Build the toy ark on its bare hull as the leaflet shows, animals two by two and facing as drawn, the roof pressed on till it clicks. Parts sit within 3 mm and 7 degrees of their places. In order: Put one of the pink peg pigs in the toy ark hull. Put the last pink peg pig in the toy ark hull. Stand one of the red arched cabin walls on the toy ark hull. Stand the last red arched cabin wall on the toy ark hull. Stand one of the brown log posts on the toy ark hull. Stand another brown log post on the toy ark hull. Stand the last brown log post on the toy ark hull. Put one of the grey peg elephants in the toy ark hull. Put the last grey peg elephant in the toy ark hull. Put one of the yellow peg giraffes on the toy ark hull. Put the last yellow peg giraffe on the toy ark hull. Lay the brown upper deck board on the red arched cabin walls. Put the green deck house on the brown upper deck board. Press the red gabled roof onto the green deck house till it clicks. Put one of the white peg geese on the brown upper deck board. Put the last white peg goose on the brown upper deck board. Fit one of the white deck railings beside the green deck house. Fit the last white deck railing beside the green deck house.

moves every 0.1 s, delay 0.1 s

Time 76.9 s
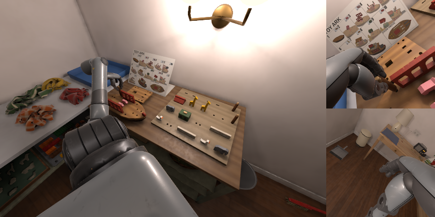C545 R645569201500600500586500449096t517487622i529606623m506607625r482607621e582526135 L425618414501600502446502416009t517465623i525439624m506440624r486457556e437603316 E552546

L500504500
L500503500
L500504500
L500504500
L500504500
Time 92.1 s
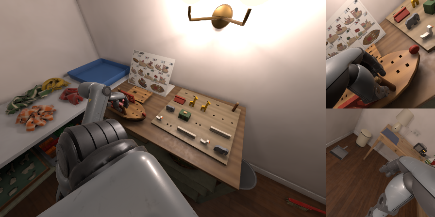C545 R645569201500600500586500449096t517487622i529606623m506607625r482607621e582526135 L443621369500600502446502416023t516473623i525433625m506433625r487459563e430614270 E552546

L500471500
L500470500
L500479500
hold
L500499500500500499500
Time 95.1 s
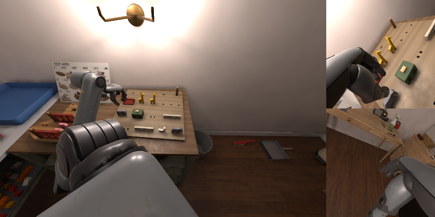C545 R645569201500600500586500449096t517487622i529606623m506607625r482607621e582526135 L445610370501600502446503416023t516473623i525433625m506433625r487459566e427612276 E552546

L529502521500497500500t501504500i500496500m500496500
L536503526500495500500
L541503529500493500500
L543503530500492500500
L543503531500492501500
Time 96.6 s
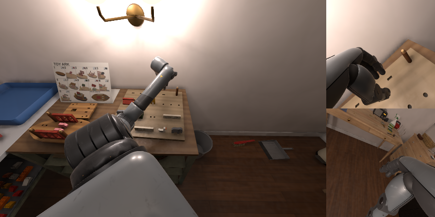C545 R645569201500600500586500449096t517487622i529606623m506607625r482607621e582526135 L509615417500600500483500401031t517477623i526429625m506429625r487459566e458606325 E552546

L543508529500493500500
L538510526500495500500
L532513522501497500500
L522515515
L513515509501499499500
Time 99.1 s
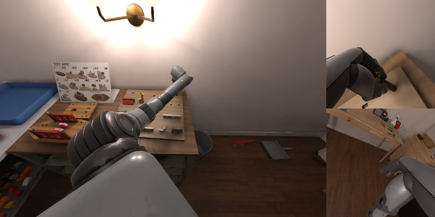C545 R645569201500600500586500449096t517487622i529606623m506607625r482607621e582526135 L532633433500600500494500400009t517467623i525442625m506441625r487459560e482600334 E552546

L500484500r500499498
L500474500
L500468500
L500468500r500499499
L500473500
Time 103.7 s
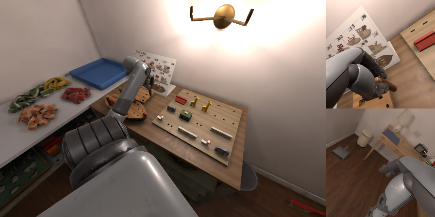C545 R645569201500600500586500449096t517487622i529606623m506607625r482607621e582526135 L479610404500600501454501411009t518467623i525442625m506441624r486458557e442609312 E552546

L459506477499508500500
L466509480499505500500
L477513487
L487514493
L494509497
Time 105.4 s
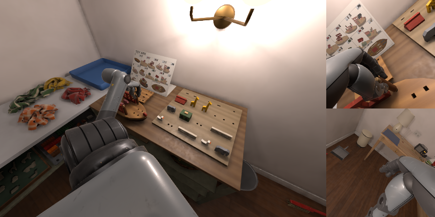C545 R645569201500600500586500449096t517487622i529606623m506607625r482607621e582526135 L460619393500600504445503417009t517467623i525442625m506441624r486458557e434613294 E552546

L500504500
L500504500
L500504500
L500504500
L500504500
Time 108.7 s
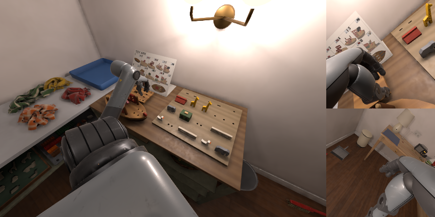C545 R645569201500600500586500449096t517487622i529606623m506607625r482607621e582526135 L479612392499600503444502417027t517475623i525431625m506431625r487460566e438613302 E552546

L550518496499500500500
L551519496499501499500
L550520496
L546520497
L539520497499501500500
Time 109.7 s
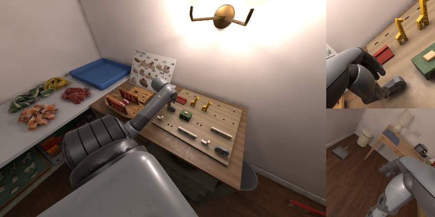C545 R645569201500600500586500449096t517487622i529606623m506607625r482607621e582526135 L518631389500600500443500418027t517475623i525431625m506431625r487460566e452618305 E552546

hold
hold
hold
L498508499
L498516499t500497500i500504500m500503500
L498518499t500495500i499506500m500506500
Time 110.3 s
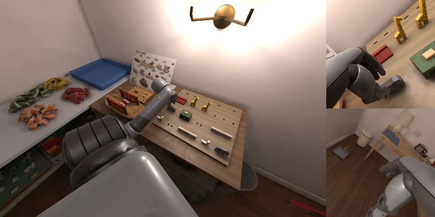C545 R645569201500600500586500449096t517487622i529606623m506607625r482607621e582526135 L518635389500600500443500418026t517475623i525432625m506432625r487460566e451618304 E552546

L499515499t500495500i499506500
L500509499t500496500i499506500m500506500
Lt500496500i499506500m500506500
Lt500496500i499506500m500506500
Lt500501500m500506499
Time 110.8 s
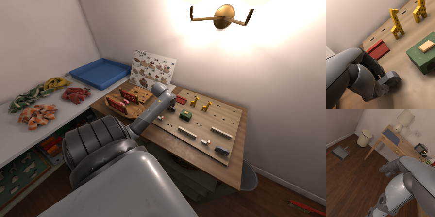C545 R645569201500600500586500449096t517487622i529606623m506607625r482607621e582526135 L517639388500600500443500418012t517469624i525441625m506441625r487460566e451619302 E552546

Lt500493498i500505498m500504498
Lt502478492i499510495m500509495r500500498
Lt504465485i499515493m500513492r500500497
Lt505464483i499518492m500515491
Lm500516491r500500497
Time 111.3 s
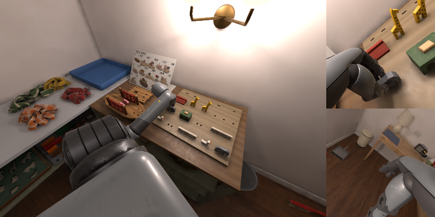C545 R645569201500600500586500449096t517487622i529606623m506607625r482607621e582526135 L517639388500600500443500418008t517467623i524443624m506442624r487460564e451619302 E552546

Lr500500497
L500499500i498519492
Lm500517491r500500497
hold
hold
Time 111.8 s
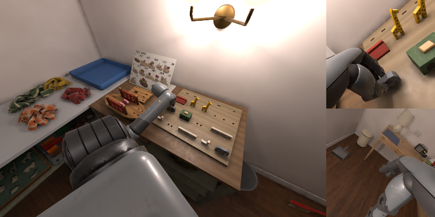C545 R645569201500600500586500449096t517487622i529606623m506607625r482607621e582526135 L517639388500600500443500418008t517466623i524442625m506442624r487460559e451619302 E552546

L499491500r500499498
L496481501
L488475503
L477473506r500499499
L465474508499499500500
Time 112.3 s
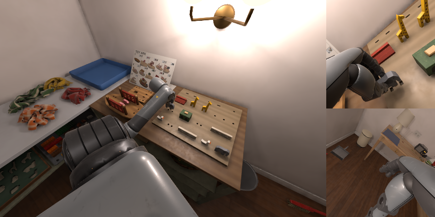C545 R645569201500600500586500449096t517487622i529606623m506607625r482607621e582526135 L512629390500600500443500417007t517466623i524442625m506442624r487458557e449617305 E552546

L456477509
L452480506
L451481501
L451482493500499500500
L453482485
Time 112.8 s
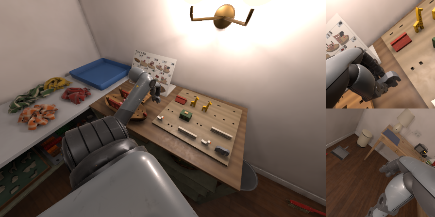C545 R645569201500600500586500449096t517487622i529606623m506607625r482607621e582526134 L486617390500600500444500417007t517466623i524442625m506442624r487458557e438613301 E552546

L456483478500499500500
L459485472
L463490466e490503467
L467496464
L476512471
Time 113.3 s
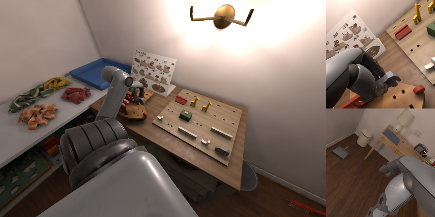C545 R645569201500600500586500449096t517487622i529606623m506607625r482607621e582526135 L465611375500600501445501416007t517466623i524442625m506442624r487458557e431614285 E552546

L486526482
L494528492
L498523498
L500513500
hold
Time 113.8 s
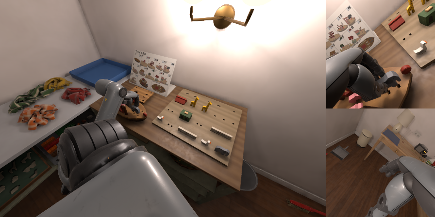C545 R645569201500600500586500449096t517487622i529606623m506607625r482607621e582526134 L461622370500600500445500417007t517466623i524442625m506442624r487458557e432616273 E552546

hold
L500500500
L500502500
L500504501499500500500
L501505501
L501505501499501500500
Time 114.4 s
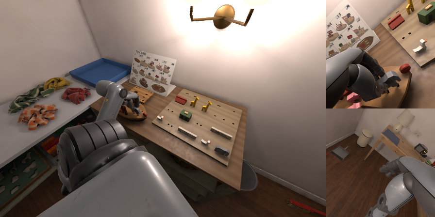C545 R645569201500600500586500449096t517487622i529606623m506607625r482607621e582526135 L461624370500600499445499417007t517466623i524442625m506442624r487458557e433616273 E552546

L500504500
L500504500
L500504500
L500504500
L500504500
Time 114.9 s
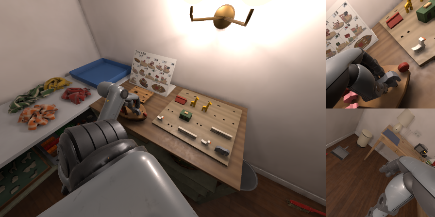C545 R645569201500600500586500449096t517487622i529606623m506607625r482607621e582526135 L461626370500600498444499417007t517466623i524442625m506442624r487458557e433616273 E552546

L500503500
L500503500
L500503500
L500502500t506467484i498520491r500499499
hold
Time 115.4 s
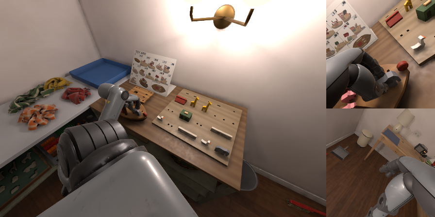C545 R645569201500600500586500449096t517487622i529606623m506607625r482607621e582526135 L461628370500600498444499417007t517466623i524442625m506442624r487458557e433616272 E552546

hold
L500501500t503482494i499511496m500509496
L500502500t499500500i500501500m500501500r500501501
Lt500501500i500499500m500499500
Lt500501500i500498500m500498500
Lt500501500i500498500m500498500
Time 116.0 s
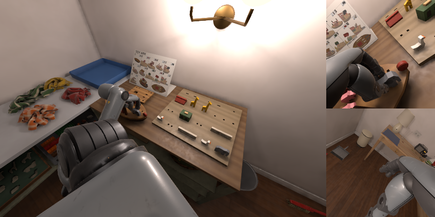C545 R645570201500600500586500449096t517487622i529606623m506607625r482607621e582526135 L461628370500600498444499417011t517469623i525441625m506441625r487458557e433616272 E552546

Lt500502500i500497500m500497500
Lt500504500i500495500m500496500r500501503
Lt500503500r500501505
L500498500t500501500r500501505
L500488500t500499501r500501506
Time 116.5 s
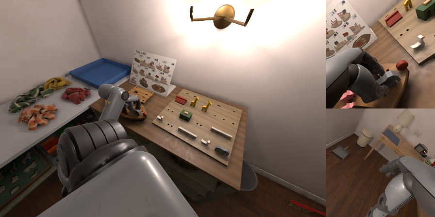C545 R645570201500600500586500449096t517487622i529606623m506607625r482607621e582526135 L461628370500600498444499417020t517472623i525435625m506436625r487459561e433616272 E552546

L502477500t500501501i500498500m500497500r500501505
L510471501t500503500i500497500m500495500
L522471502m500496500
L536481503
L548494504
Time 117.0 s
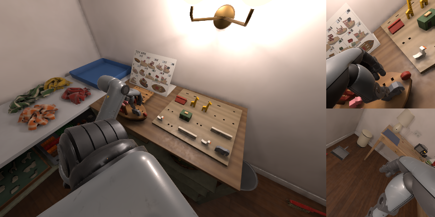C545 R645569201500600500586500449096t517487622i529606623m506607625r482607621e582526135 L468616371500600499444499417026t516475624i525432625m506432625r487460566e433615281 E552546

L552501503
L553503501
L552503500
L552504498501501500500
L552505496
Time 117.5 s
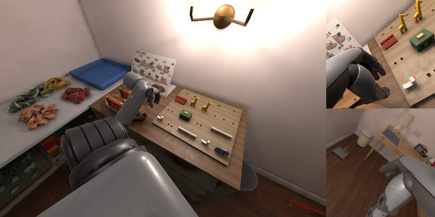C545 R645569201500600500586500449096t517487622i529606623m506607625r482607621e582526135 L496616371499600498444498417027t516475623i525432625m506431625r487460566e440617293 E552546

L552504493
L551504490
L550504487
L549504483
L547505479
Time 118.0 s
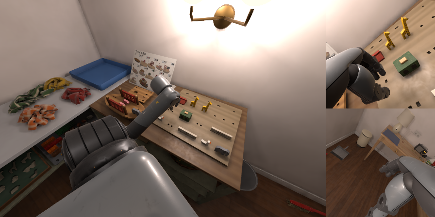C545 R645569201500600500586500449096t517487622i529606623m506607625r482607621e582526135 L524619366499600499444499417027t516475623i525432625m506431625r487460566e453620302 E552546

L545505475
L544504472
L542504469501501499500
L539504466
L537504464
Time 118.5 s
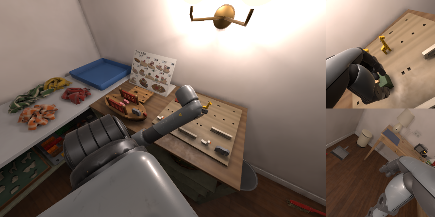C545 R645570201500600500586500449096t517487622i529606623m506607625r482607621e582526135 L549622351500600500444500417027t516475623i525432625m506431625r487460566e466622303 E552546

L535504462
L533505460
L532504459
L531505458
L529507458500501500500
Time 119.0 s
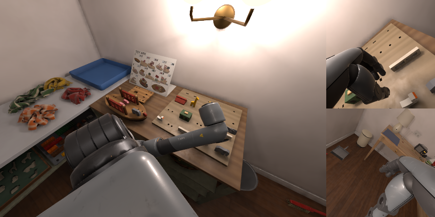C545 R645569201500600500586500449096t517487622i529606623m506607625r482607621e582526135 L568624330500600500444500417027t516475623i525432625m506431625r487460566e479624299 E552546

L525508462
L521509469500500500500e514499500
L514512478e506497509
L508513487e500498506
L503509494
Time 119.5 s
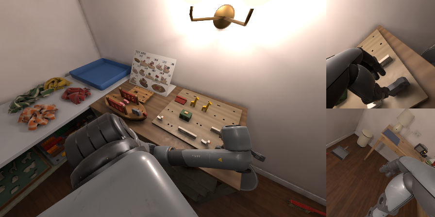C545 R645569201500600500586500449096t517487622i529606623m506607625r482607621e582525135 L579630313500600501444500417027t517475623i525432625m506431625r487460566e485623299 E552546

hold
L500500500
hold
L500501501
L499508501
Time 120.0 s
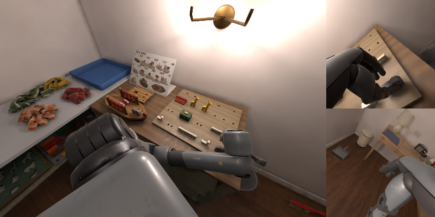C545 R645570201500600500586500449096t517487622i529606623m506607625r482607621e582526135 L580632312500600500444500417027t517475623i525432625m506431625r487460566e485623298 E552546

L499516502t500496500i500505499m500503499
L499518502499500500500t500494500i499507499m500506499
L499516501m500505500
L500509500t500495500i500505500m500504500
Lt500496500i500504500m500504500
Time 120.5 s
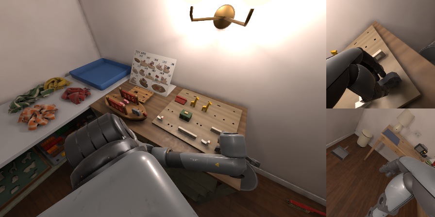C545 R645569201500600500586500449096t517487622i529606623m506607625r482607621e582526135 L579639312500600499444499417016t517470624i525438624m506437624r487460566e482624297 E552546

Lt500496500i500504500m500505500
Lt500501500i500499500m500504500
Lt501498500i500501500m500500499
Lt502484495i499507497m500505497r500500499
Lt503471488i499514494m500511494r500500497
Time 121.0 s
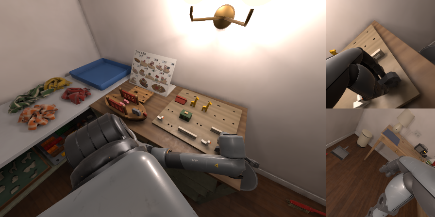C545 R645570201500600500586500449096t517487622i529606623m506607625r482607621e582526135 L579639312500600499444499417012t517468624i525440625m506440624r487460566e482624297 E552546

Lt505464482i498519492m500516492
L499499500t505466483r500500497
L499491500t505467484r500500497
L499480501r500500497
L498469504r500500497
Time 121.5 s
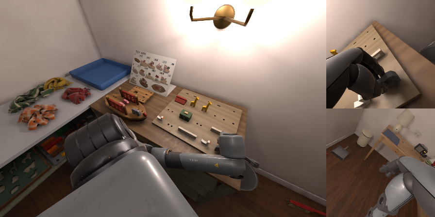C545 R645569201500600500586500449096t517487622i529606623m506607625r482607621e582526135 L579637312500600499444499417008t516464623i525440624m506440624r487460562e483624298 E552546

L496462509
L489463520r500499497e508495513
L482469533e498495517
L477480542500499500500e488496516
L473490546r500499499
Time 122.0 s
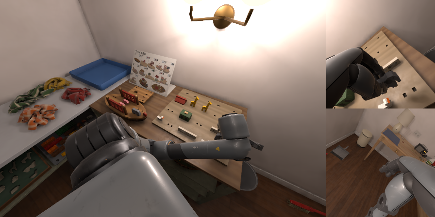C545 R645570201500600500586500449096t517487622i529606623m506607625r482607621e581526135 L574620321500600499444499417008t516465623i525441624m506440624r487459558e486622303 E552546

L471496547
L470497546
L467497544
L465497543
L463497541501499500500
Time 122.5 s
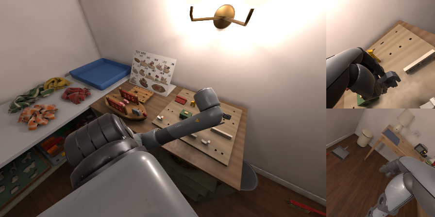C545 R645569201500600500586500449096t517487622i529606623m506607625r482607621e582526135 L556616349500600499444499417008t516465623i525441624m506440624r487458557e471620308 E552546

L461497538
L457497535
L455497532
L453496527
L450496523
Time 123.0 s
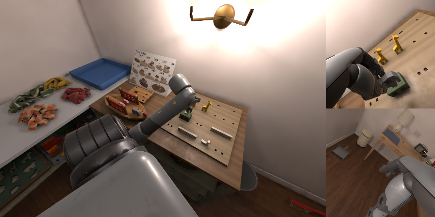C545 R645569201500600500586500449096t517487622i529606623m506607625r482607621e582526135 L533614368500600500444500417008t516465623i525441624m506440624r487458557e457618307 E552546

L448497519501499500500
L447497516
L446497511
L446497508
L445497506
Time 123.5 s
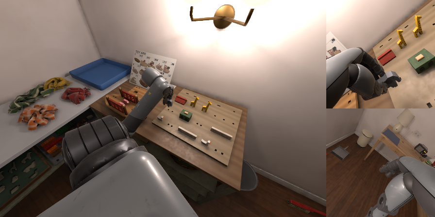C545 R645569201500600500586500449096t517487622i529606623m506607625r482607621e582526135 L504612377501600501445501417008t516465623i525441624m506440624r487458557e444617299 E552546

L445498504
L445501502
L447504501
L453511500500499501500
L463518500
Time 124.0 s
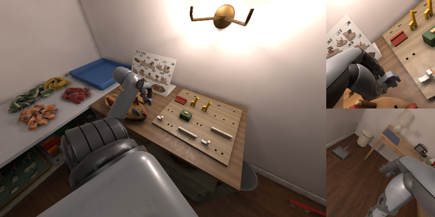C545 R645569201500600500586500449096t517487622i529606623m506607625r482607621e582526135 L475613379501600501445501417008t516465623i525441624m506440624r487458557e435616288 E552546

L479521500
L493520500
L500512500
hold
L500500500
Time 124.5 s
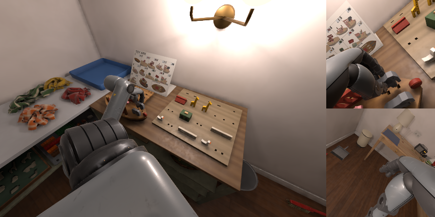C545 R645569201500600500586500449096t517487622i529606623m506607625r482607621e582526135 L467622378500600501445501416008t516465623i525441624m506440624r487458557e435616283 E552546

hold
L500500500
L500502499500500499500
L500504499500499498500
L499504499500499498500
L499505500
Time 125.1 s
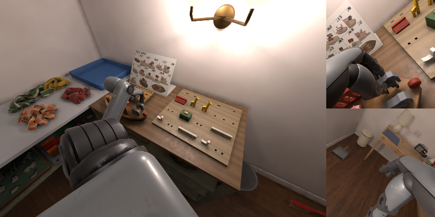C545 R645569201500600500586500449096t517487622i529606623m506607625r482607621e582526135 L467623378502600501446502416008t516465623i525441624m506440624r487458557e435617281 E552546

L499505500500500499500
L500504500
L500503500t506468484i498520491r500499499
L500503500
L500504500
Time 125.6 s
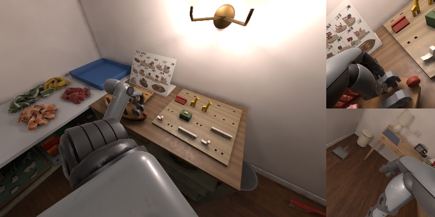C545 R645569201500600500586500449096t517487622i529606623m506607625r482607621e582526135 L466625378503600501446502416007t516464623i525441624m506440624r486457556e436617280 E552546

L500504500
L500504499
L500503499
L500502500
L500501500
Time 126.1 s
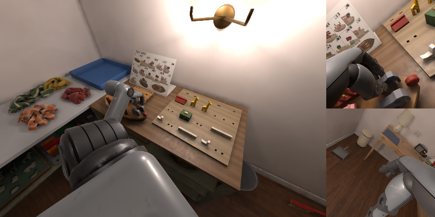C545 R645569201500600500586500449096t517487622i529606623m506607625r482607621e582526135 L466627378503600501446502416007t516464623i525441624m506440624r486457556e436618279 E552546

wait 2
L500501500t503483494i499510497m500508497
Lt500499500i500501500m500501500
Lt500501500i500499500m500499500
Lt500501500i500499500m500498500
Lt500501499i500498499m500498499
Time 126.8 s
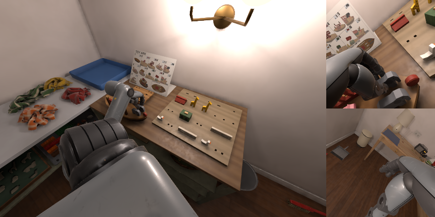C545 R645569201500600500586500449096t517487622i529606623m506607625r482607621e582526135 L466627378503600501446502416011t516467623i525439625m506439624r486457556e436618279 E552546

L500501500t500502500i500497500m500498500
Lt500503500i500497500m500497500
Lm500499500r500500501
Lr500501505
L500494500t501501500
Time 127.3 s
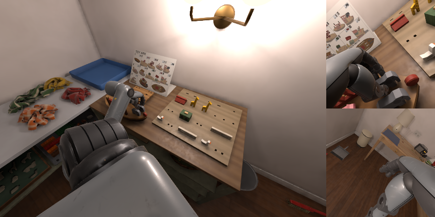C545 R645569201500600500586500449096t517487622i529606623m506607625r482607621e582526135 L466628378503600501446502416018t516470623i525436625m506436624r487458558e436618279 E552546

L500483500m500500501r500501505
L505475507500501500500t501507501i501494500m500494501r500501505
L515473518500502500500t500512501i501489500m500488501r500501505
L522479528500506500500t500512500i501489500m500488500r500501504
L527487533499511501500
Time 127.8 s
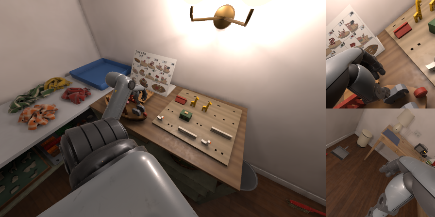C545 R645569201500600500586500449096t517487622i529606623m506607625r482607621e582526135 L472616385503600501442502418038t517480624i526426625m506426625r487459566e436615293 E552546

L529493534499515501500
L529496532500517501500i500499500
L530498529500518501500
L532499528500518501500
L534500526500517501500
